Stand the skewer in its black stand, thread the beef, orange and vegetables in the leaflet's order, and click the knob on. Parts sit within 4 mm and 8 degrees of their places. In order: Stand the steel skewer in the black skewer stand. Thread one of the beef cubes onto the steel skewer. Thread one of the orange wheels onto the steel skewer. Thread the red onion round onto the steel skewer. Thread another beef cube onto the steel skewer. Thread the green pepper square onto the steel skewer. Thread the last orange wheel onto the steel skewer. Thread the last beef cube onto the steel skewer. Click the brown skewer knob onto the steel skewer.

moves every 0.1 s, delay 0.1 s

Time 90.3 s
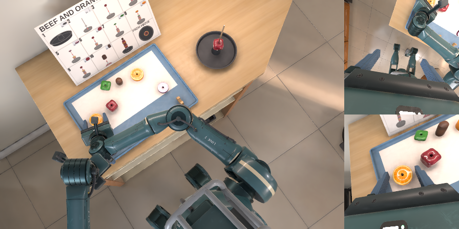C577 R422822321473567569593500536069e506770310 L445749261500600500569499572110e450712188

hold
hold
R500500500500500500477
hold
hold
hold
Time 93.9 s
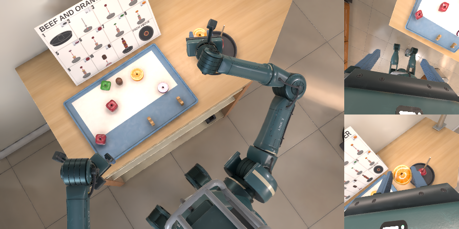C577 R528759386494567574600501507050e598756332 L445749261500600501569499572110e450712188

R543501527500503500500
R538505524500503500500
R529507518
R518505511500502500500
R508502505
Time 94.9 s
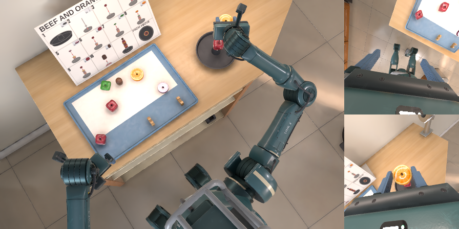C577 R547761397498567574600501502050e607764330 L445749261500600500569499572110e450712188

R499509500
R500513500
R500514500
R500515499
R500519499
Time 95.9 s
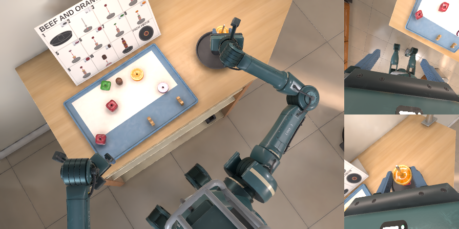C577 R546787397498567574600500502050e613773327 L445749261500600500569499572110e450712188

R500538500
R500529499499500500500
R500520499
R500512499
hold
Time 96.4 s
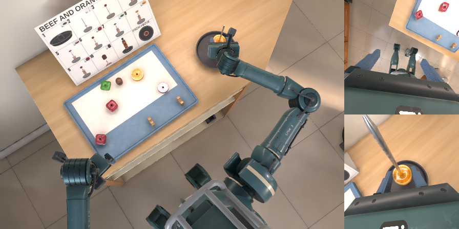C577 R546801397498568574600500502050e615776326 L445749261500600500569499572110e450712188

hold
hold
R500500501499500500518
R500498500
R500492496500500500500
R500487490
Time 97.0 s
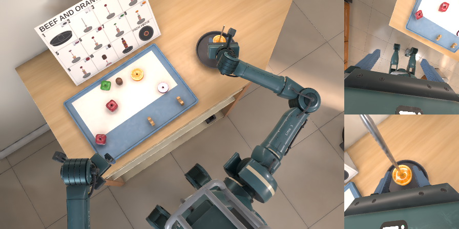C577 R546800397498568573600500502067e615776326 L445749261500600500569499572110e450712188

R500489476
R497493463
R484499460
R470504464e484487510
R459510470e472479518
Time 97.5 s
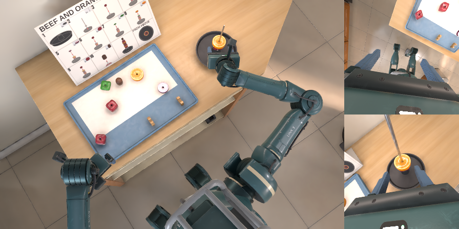C577 R542797381498568574600501502068e614775327 L445749261500600500569499572110e450712188

R454511474e463476521
R452513476e455477521
R451513476e451478519
R451513476e447481516
R451512476e444484512
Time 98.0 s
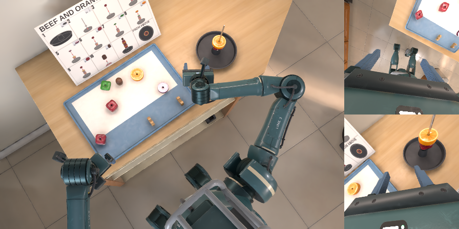C577 R517803368499568574600500502068e590763337 L445749261500600500569499572110e450712188

R451512477501499500500
R453512478
R461510481
R470507485
R481504491
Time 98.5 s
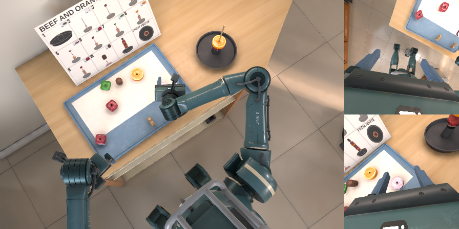C577 R494809357498567574600500502068e564760340 L445749261500600500569499572110e450712188

R491502495
R497501499
hold
hold
hold
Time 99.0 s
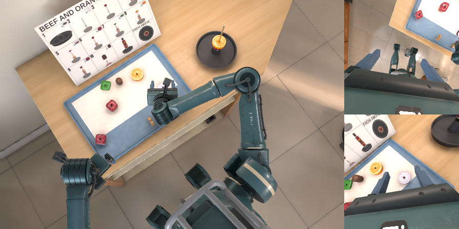C577 R490809355498567574600500502068e561760339 L445749261500600500569499572110e450712188

hold
R500511501500500500494
R500521503
R500526503e497509502
R500524501e496507501
R500519500
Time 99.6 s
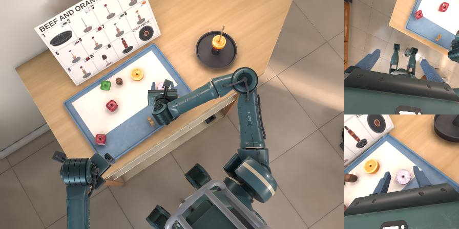C577 R490819356498567574600500502062e560763340 L445749261500600500569499572110e450712188

R500514500
R500507500
hold
hold
hold
R500500500500500500480
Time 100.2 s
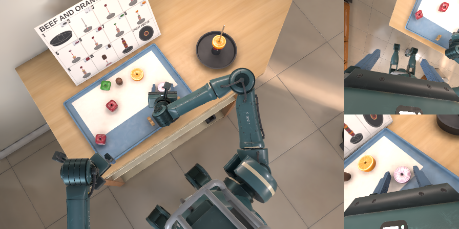C577 R490823356498567574600500502062e559765340 L445749261500600500569499572110e450712188

hold
hold
hold
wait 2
R501493500500500500496
R501479501
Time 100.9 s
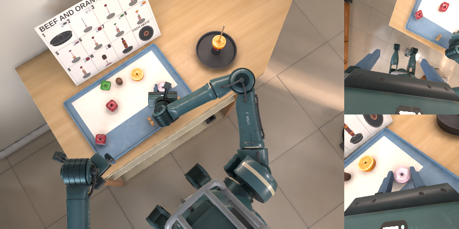C577 R490823356498567574600500502044e560765340 L445749261500600500569499572110e450712188

R505465504
R511457508
R519456514e529483497
R526457520
R530459523
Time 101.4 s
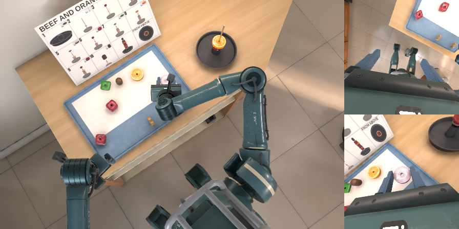C577 R496803360498567574600500503044e572757339 L445749261500600500569499572110e450712188

R532460523
R531460523
R531461524
R532461524
R533462524e526499492
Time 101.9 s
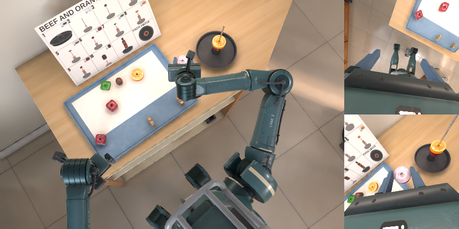C577 R513782372498567574600500503044e590757336 L445749261500600501569499572110e450712188

R534462525501501500500e524500492
R535464526e522501492
R536468527
R538472529
R538481529
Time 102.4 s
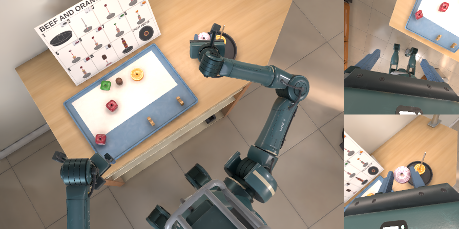C577 R532763386498567574600500502044e601758332 L445749261500600500569499572110e450712188

R537493527
R529502521
R518505513
R508504506
hold
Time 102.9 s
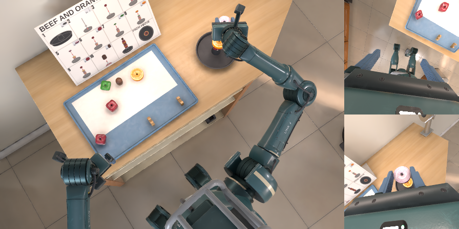C577 R546761396498567574600500502044e607763330 L445749261500600500569499572110e450712188

hold
hold
R500506500
R500513500
R500516500
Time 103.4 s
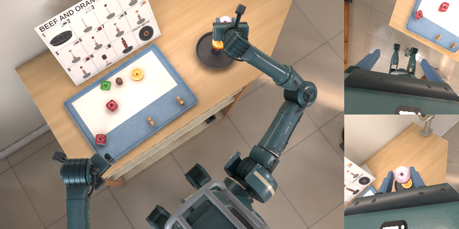C577 R547764397498567575600500502044e608765330 L445749261500600500569499572110e450712188

R500517499
R500522499
R500530500
R500540500499500500500
R500547500
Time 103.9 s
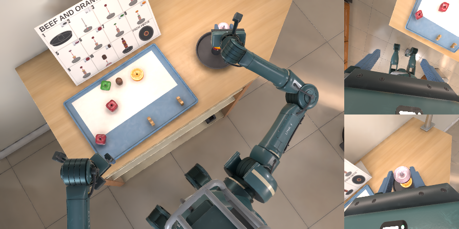C577 R547778397499567574600500502044e611770328 L445749261500600500569499572110e450712188

R500546500499499500500
R500541500
R500530500
R500519499499500500500
R500508499
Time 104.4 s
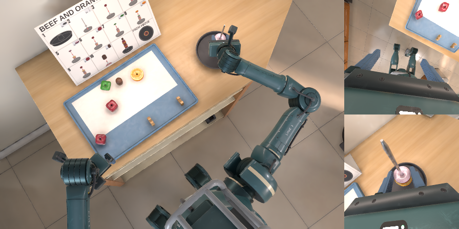C577 R547797397498568574600500503044e615775326 L445749261500600500569499572110e450712188

R500503500
R500501500
hold
R500500500
hold
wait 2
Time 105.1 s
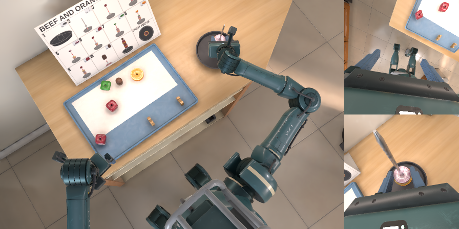C577 R547797397498568573600500502044e615776326 L445749261500600500569499572110e450712188

hold
R500499500500500500518
R500497500
R500492497
R500488491
R500489478
R497493465500498500500
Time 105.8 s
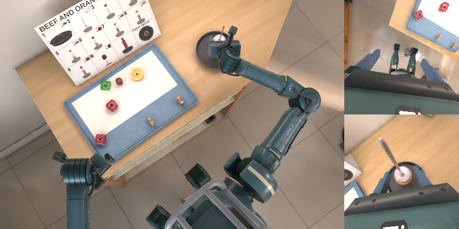C577 R547794394498568573600500503062e616776326 L445749261500600500569499572110e450712188

R486498461500493500500
R473501465500488500500
R462505472500484500500
R456507477500483500500
R452508479500484500500
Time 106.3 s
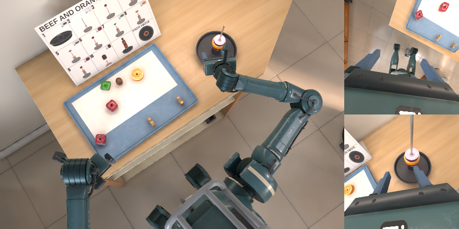C577 R534794377484567572598500521062e614775327 L445749261500600500569499572110e450712188

R449508478500487500500
R449508478500489500500e469480516
R449508478500490500500e466481516
R450507479500491501500e462485515
R450509478500491501500e459485513
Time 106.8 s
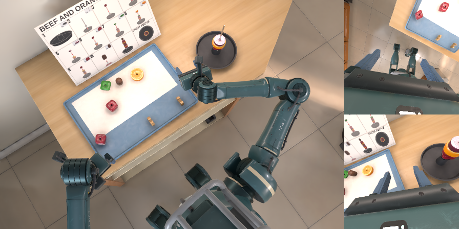C577 R507798366469567567591500542062e597766335 L445749261500600500569499572110e450712188

R450509478500492500500e456486511
R450508478500492500500
R450508478500493500500
R450507478500493501500
R450508478500493500500e453494501
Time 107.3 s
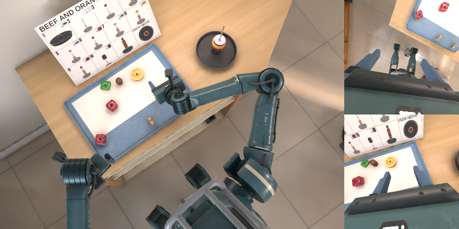C577 R481802354460567563584500554062e573761340 L445749261500600500569499572110e450712188

R450508478500493500500e453495498
R450508478500493500500e454499496
R451508478500493501500e455501493
R451508478500493501500e455502490
R452508479500494500500e457503488
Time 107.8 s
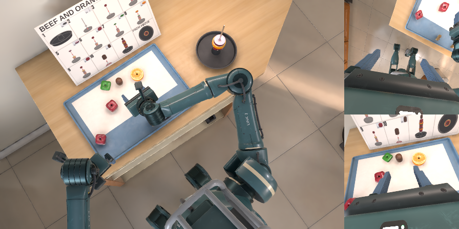C577 R454807343453567557577500564062e548760337 L445749261500600500569499572110e450712188

R460506482500495500500
R471504487500496501500
R483502493
R491501497
R496501498500499500500
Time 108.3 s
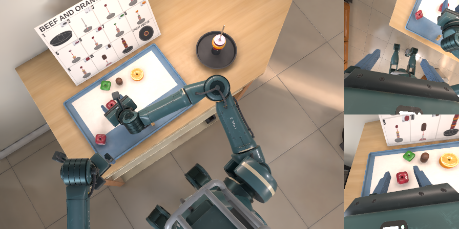C577 R438809335449567554573500569062e535762333 L445749261500600500569499572110e450712188

R499500500
hold
hold
hold
R501510500500500500491
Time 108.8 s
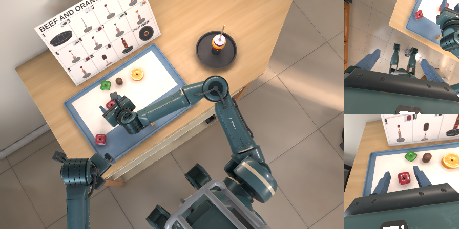C577 R437809335448567553572500569062e535762333 L445749261500600500569499572110e450712188

R502520500
R501526500
R500524500
R500518499
R501513499e497503499
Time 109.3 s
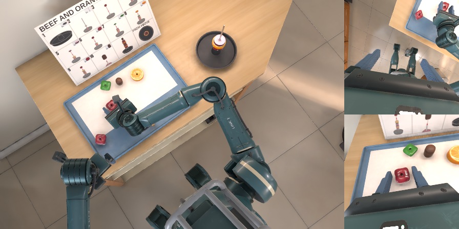C577 R438820335448567553572500569053e535767333 L445749261500600500569499572110e450712188

R500507500
R500502500
hold
hold
R500500500500501500478
hold
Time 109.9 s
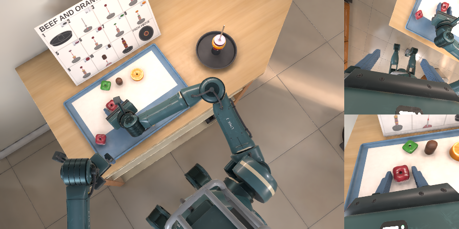C577 R438822335448567553572500569053e534768333 L445749261500600500569499572110e450712188

hold
hold
hold
hold
R500498500
R501486501500500500496
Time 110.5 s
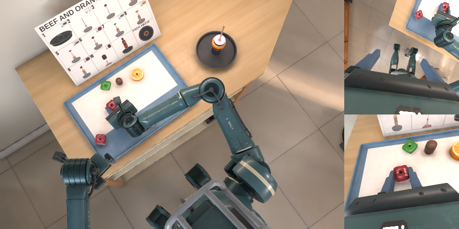C577 R438822335449567554573500569035e534768333 L445749261500600500569499572110e450712188

R503472502
R511463507500502500500
R521461512500504500500
R531464518500506500500
R538469523501508500500e533483507
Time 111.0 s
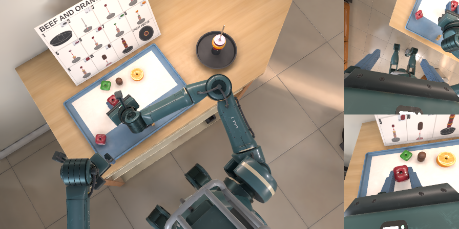C577 R444806339451567556575501566034e543760335 L445749261500600500569499572110e450712188

R541472525501509500500e535485506
R542473525500509500500e537488505
R542473525500508500500
R542473525500508500500
R542473524500509499500
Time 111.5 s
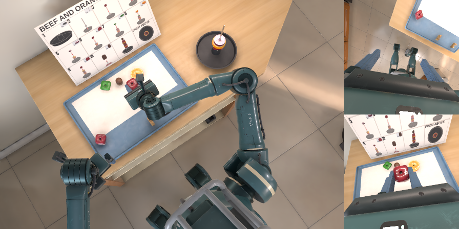C577 R466791351459566563584500554035e563755338 L445749261500600500569499572110e450712188

R542473525500509499500
R542473525500509500500
R542473525500508500500e533496496
R542474525500508500500
R543475525500509500500
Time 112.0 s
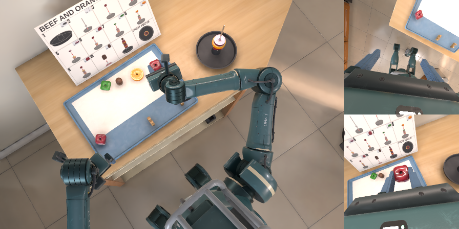C577 R489777364469566568591500541035e581753337 L445749261500600500569499572110e450712188

R544476525500509500500
R544477525500509499500
R544478526501509499500
R545479526501509500500
R546482526500510500500e522503493
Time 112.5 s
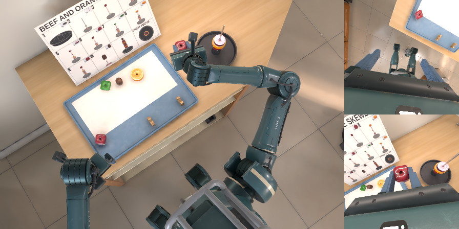C577 R512765378481566572597500526034e594756334 L445749261500600501569499572110e450712188

R547485527500510500500
R547489527501509500500
R548495527501509500500
R544501524500509500500
R536505520500508500500
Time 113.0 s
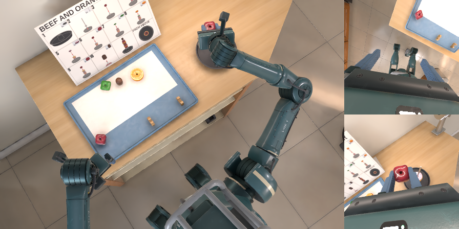C577 R537759391493566575600500509035e604761331 L445749261500600500569499572110e450712188

R524506514500505499500
R514504508500503499500
R506502503
hold
hold
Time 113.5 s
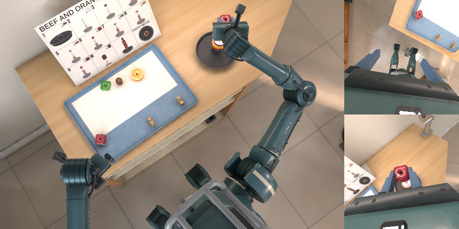C577 R547761397498567575600500502035e607764330 L445749261500600501569499572110e450712188

hold
R499505500
R500511500
R500515500
R500516500
R500520500
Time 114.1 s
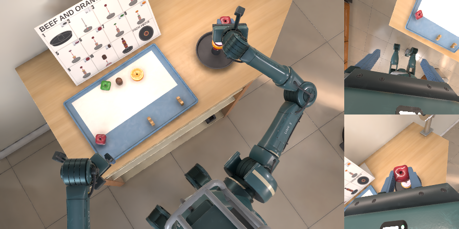C577 R546766397498566575600500503035e608766330 L445749261500600500569499572110e450712188

R500525500
R500535500
R500543500499500500500
R500544500
R500537500499500501500
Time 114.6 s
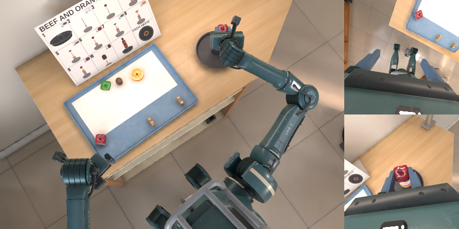C577 R546783397499567574600500502035e613773328 L445749261500600500569499572110e450712188

R500527500
R500517499
R500508499
hold
hold
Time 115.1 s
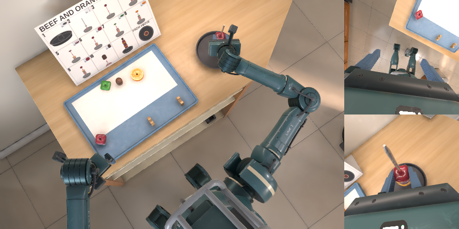C577 R546794397498567574600501502034e615775327 L445749261500600501569499572110e450712188

R500500501499500499520
R500498500
R500492497500500500500
R501488491
R500489477
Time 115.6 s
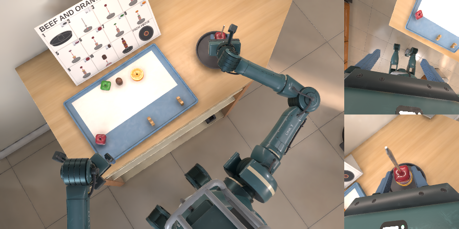C577 R546792396498568574600500502054e614775327 L445749261500600500569499572110e450712188

R496493465
R483498464
R468503470e481484511
R455508478
R450508485
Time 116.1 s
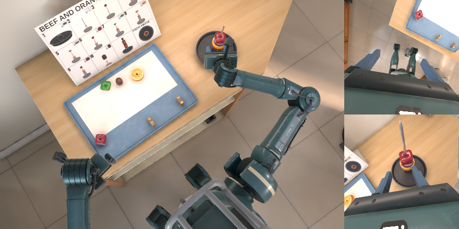C577 R537790380498567574600500502054e609770330 L445749261500600500569499572110e450712188

R448511489
R448510489500500500500
R448510489e449481513
R447509489e447482509
R448509489500500500500
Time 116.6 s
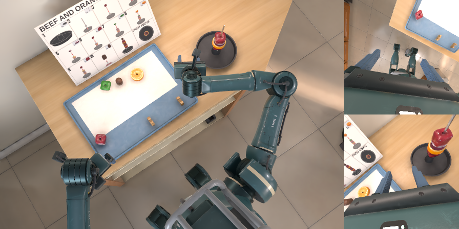C577 R510795374499567574600500502054e583759338 L445749261500600500569500572110e450712188

R448510489
R448510489
R447509489500500501500
R447509489
R448510489501500500500
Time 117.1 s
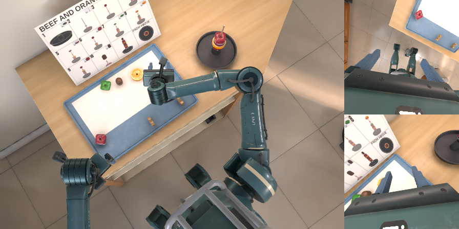C577 R482800369499567574600500501054e554758338 L445749261500600500569499572110e450712188

R448510489501500500500
R448509489e448503481
R448509489e449507478
R448509489e450510474
R448510490
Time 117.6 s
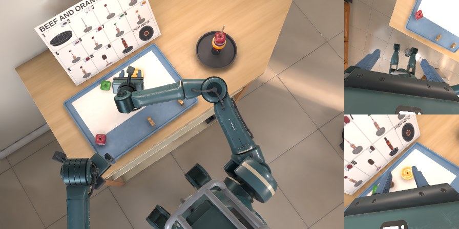C577 R454806363500567574600500500054e526762327 L445749261500600500569499572110e450712188

R449508490501500500500
R457507492
R468505494
R481502497
R490501499
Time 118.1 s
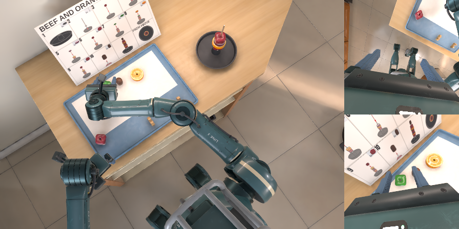C577 R432810358500567574600499500054e506769310 L445749261500600500569499572110e450712188

hold
R500500501500500501500
hold
hold
hold
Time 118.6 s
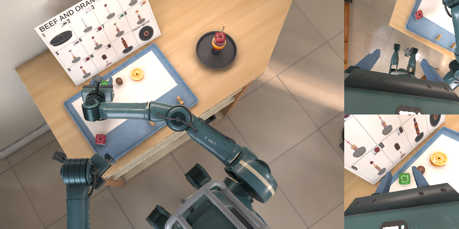C577 R431810358500567574600500500054e506769310 L445749261500600500569499572110e450712188

R500511500
R500522501
R500527501
R500524500
R500520499
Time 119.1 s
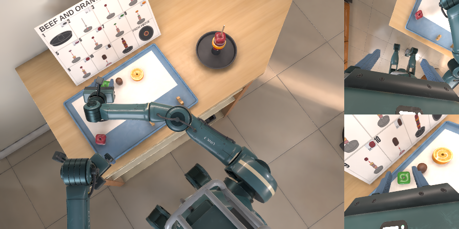C577 R431818358500567574600500500054e506774310 L445749261500600500569499572110e450712188

R500514500
R500508500
hold
R500500500
hold
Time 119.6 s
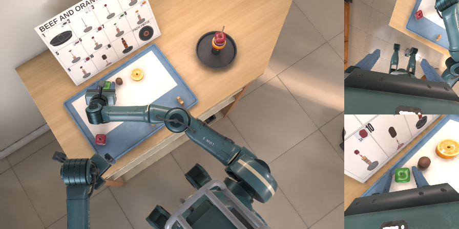C577 R431823358500567574600501500054e505776310 L445749261500600500569499572110e450712188

R500500500500500500479
R500500500
hold
hold
hold
hold
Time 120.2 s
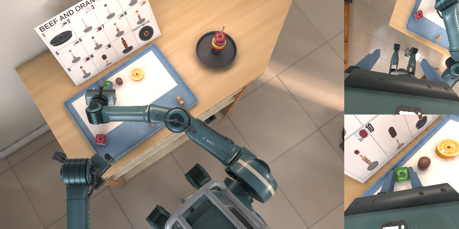C577 R431823358500567574600501500036e505776310 L445749261500600500569499572110e450712188

R500498500
R501486501500499500497
R504472502
R513462504
R522461507
R533464512500499500500
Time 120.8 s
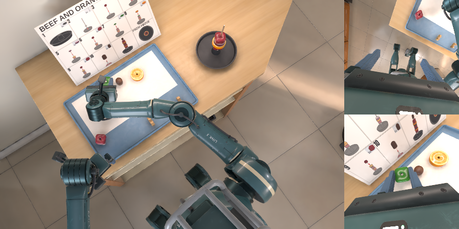C577 R436809360499567575600501501036e512767316 L445749261500600501569499572110e450712188

R541469514
R545472516500498499500
R545473515
R546473516500499500500
R546473516499498500500
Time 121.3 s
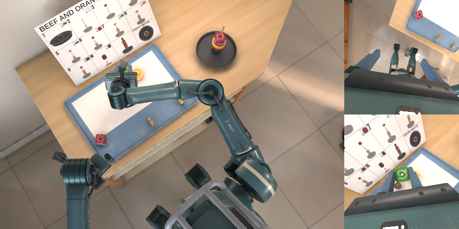C577 R458794367496566575600500504036e536756331 L445749261500600501569499572110e450712188

R546473516
R545473515500499499500
R545473515500499500500
R545473516500498500500e547492505
R546474516e546494502
